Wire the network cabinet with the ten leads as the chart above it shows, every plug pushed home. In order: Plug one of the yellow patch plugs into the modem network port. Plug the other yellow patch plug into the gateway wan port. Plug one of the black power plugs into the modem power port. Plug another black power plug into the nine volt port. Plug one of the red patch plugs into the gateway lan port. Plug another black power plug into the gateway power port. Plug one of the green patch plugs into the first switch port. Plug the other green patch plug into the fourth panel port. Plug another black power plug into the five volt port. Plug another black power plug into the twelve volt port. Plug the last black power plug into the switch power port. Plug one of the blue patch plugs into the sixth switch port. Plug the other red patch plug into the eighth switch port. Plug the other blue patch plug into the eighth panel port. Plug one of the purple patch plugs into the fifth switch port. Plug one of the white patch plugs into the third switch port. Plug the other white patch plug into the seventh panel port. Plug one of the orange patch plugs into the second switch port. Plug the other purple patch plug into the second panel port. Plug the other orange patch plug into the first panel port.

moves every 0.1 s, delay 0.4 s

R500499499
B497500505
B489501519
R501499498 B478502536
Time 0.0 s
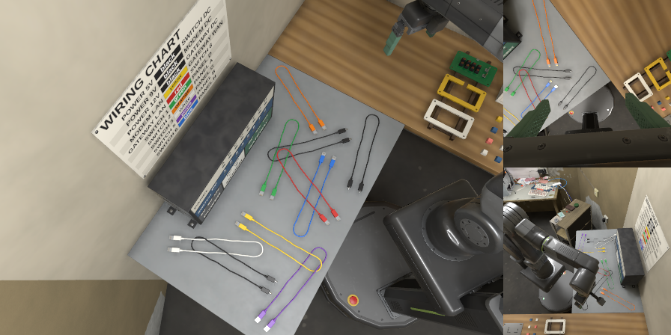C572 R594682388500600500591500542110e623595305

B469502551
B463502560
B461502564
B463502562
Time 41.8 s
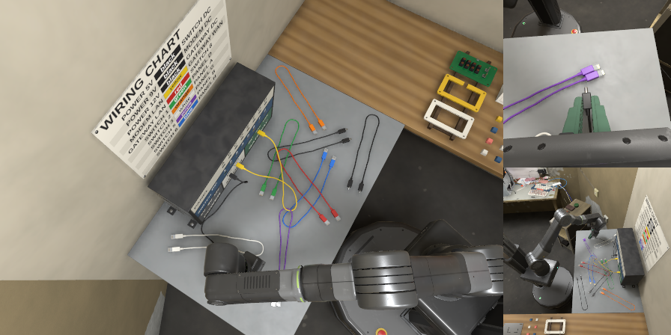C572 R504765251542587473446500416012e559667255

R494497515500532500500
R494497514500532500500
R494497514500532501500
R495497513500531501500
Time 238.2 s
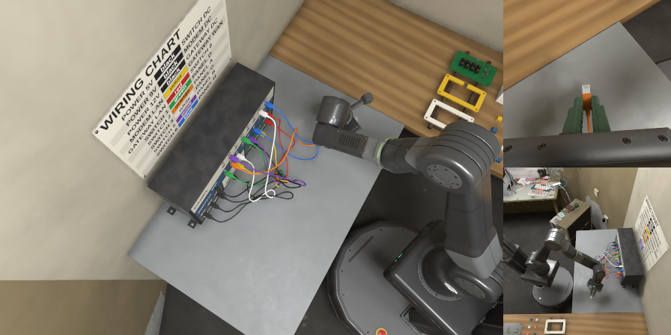C572 R576756370543586527553501415012e594648300

R480475477500469500500
R481477478500468501500
R481478478500468501500
R479479477500469500500
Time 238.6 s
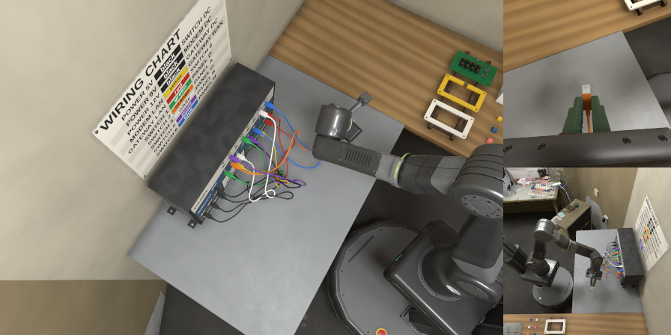C572 R568742360534586538575499434012e601639286

R476479475500470500500
R470479471499473500500
R464480468499476500500
R460484468500476501500
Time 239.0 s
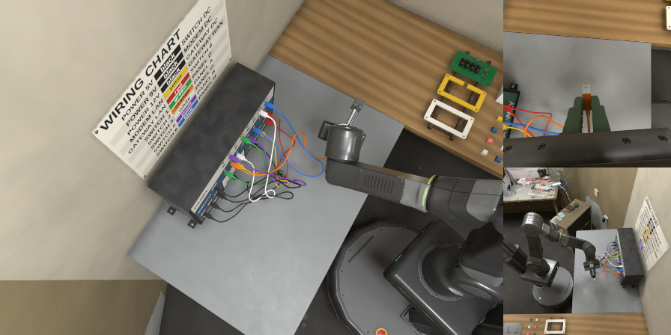C572 R557732350510586550598500481012e611632275

R460489469500475501500
R462493472499473500500
R462496474499471500500
R463497475500470501500
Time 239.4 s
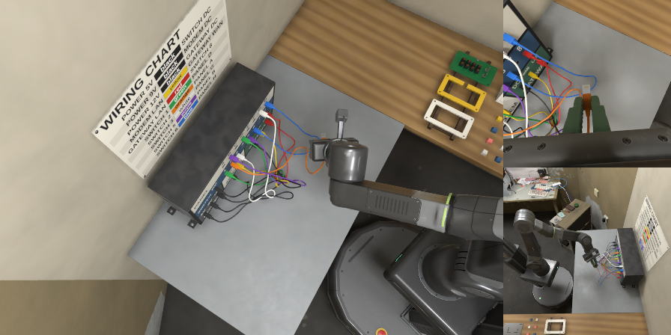C572 R543725338493586551599500514012e616630268

R463496474500470501500
R461496473499472500500
R458497473499475500500
R454501478500481500500
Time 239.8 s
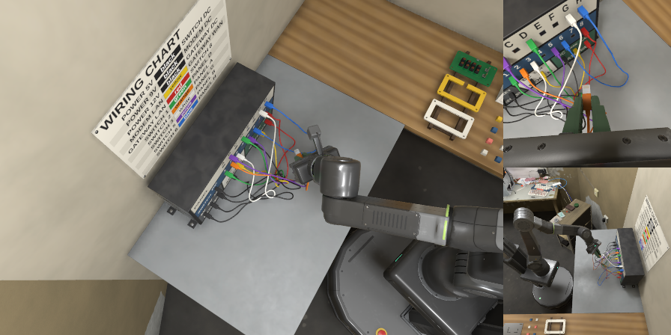C572 R527723327473586543585499553012e615630265

R452505486500487501500
R457510499500492501500
R466514511500495501500
R475516515
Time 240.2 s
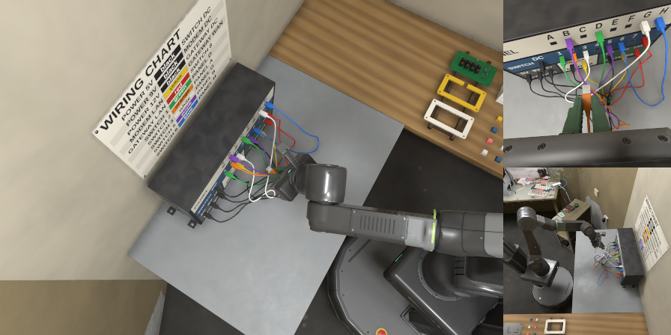C572 R505722315459586530558499581012e608632265

R481515514
R485510511
R488506508
R494502504
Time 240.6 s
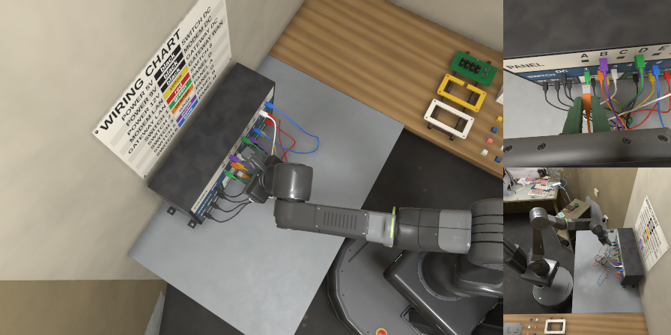C572 R492728318457586527553500585012e594639268

R499499502
hold
R501499500
hold
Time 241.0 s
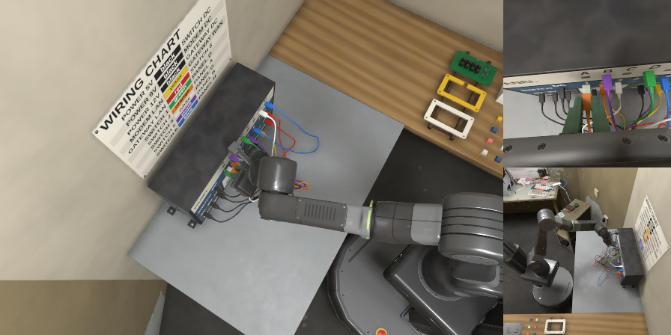C572 R486731322457586527553500585012e588642271

R499499502501499500500
R497499504
R495499504
R495499504
R494498504
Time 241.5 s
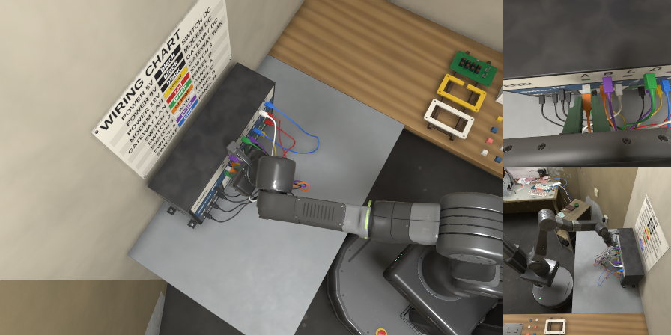C572 R486731323457586528552499585012e587642271

R494499504
R493499505
R494499505
R493499505
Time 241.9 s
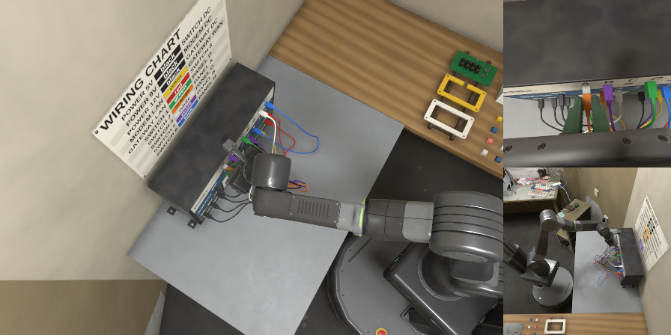C572 R483731324457586527552499585012e585644272

R492499505
R495499504
R495499503
R499499501
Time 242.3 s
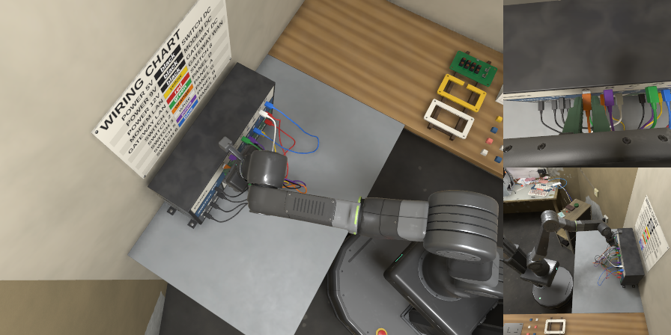C572 R481731325458586527552499585012e583646273

R502499499
R503499499501499502500
hold
R503499499500500500500
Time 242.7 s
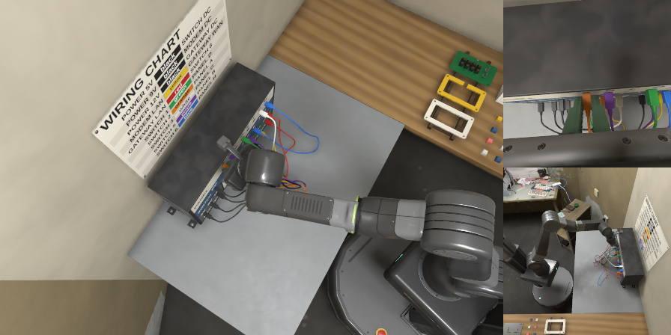C572 R481731325458586527552499585012e583646273

hold
R502499499500500500511
hold
hold
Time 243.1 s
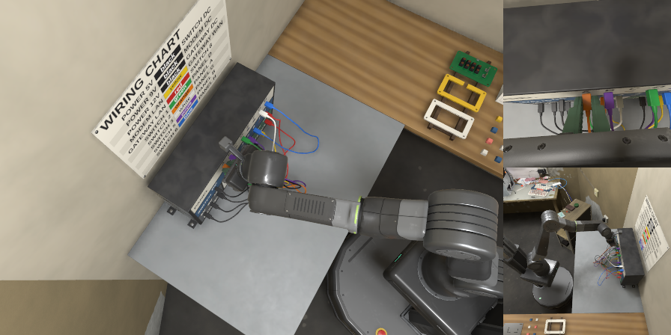C572 R481731325456585528552499585012e584645273

hold
hold
R502499500
R503498500500500500503
R506491497
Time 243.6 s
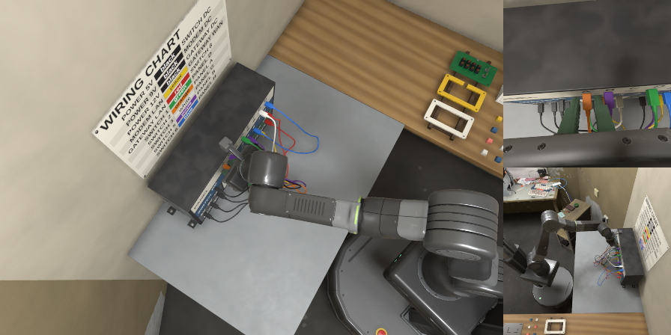C572 R482731325456585528552499585023e584645272

R512482494500500500507
R525475488
R537472484500500500508
R546473480500501500500
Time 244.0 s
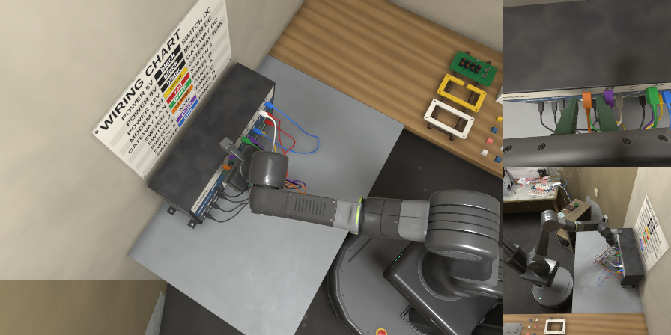C572 R483729324456585528552499585033e585644272

R551476479499501500507
R550479479
R546482481
R535487486
